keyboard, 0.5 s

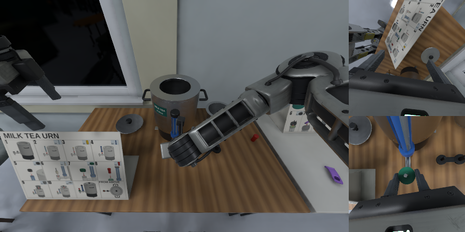R 3 425 244, -9 85 52, 98 -1 19, 40. L -329 197 225, 0 100 0, -34 0 94, 110. Base. Head 0 45. Camera 587, 0 71 71, 100 0 0

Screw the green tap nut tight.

R> a2 r1 w1 e61 x12
